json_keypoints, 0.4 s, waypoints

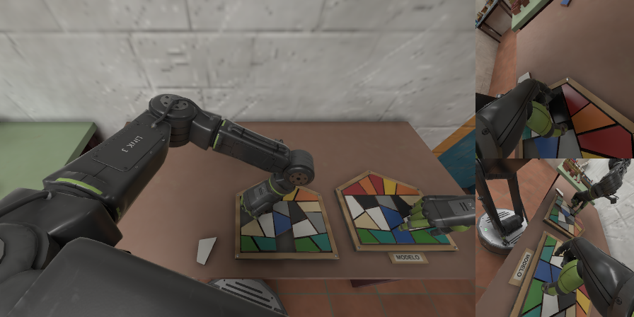R 402 -382 82, 0 0 -100, -18 98 0, 44, tips 15 6 125, 15 87 125, 6 44 74, -10 40 66, -21 39 59. L 359 40 35, 9 -14 -99, 47 -87 17, 42, tips 15 -8 124, 15 -86 125, 6 -44 74, -10 -41 65, -22 -40 58. Base. Camera 95 21 604, 59 19 -79, 31 -95 0
{"right": {"points": [401.5, -382.0, 201.6, 407.4, -413.2, 81.5, 395.9, -350.0, 81.7], "thumb": [15.5, 6.3, 124.7], "index": [15.1, 87.3, 125.3], "middle": [6.1, 43.8, 74.0], "ring": [-9.9, 39.9, 65.6], "little": [-21.5, 39.2, 59.2]}, "left": {"points": [348.3, 57.4, 153.7, 373.2, 13.4, 40.5, 343.9, 67.1, 30.2], "thumb": [15.2, -7.8, 124.2], "index": [15.3, -85.9, 125.2], "middle": [6.4, -43.8, 74.0], "ring": [-9.8, -41.1, 64.9], "little": [-21.7, -39.8, 57.8]}, "base": [0.0, 0.0, 0.000]}

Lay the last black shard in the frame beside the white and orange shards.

{"right": {"points": [401.7, -382.8, 201.0, 407.6, -413.9, 80.9, 396.1, -350.7, 81.1], "thumb": [15.2, 6.9, 124.2], "index": [15.1, 87.5, 125.3], "middle": [6.1, 43.8, 74.1], "ring": [-10.0, 39.8, 65.6], "little": [-20.9, 39.2, 58.4]}, "left": {"points": [354.2, 45.6, 153.5, 378.8, 1.9, 40.2, 349.7, 55.4, 30.1], "thumb": [15.2, -7.9, 124.2], "index": [15.4, -85.5, 125.2], "middle": [6.4, -43.5, 73.4], "ring": [-9.8, -40.1, 65.9], "little": [-20.9, -38.7, 59.9]}, "base": [0.0, 0.1, 0.000]}
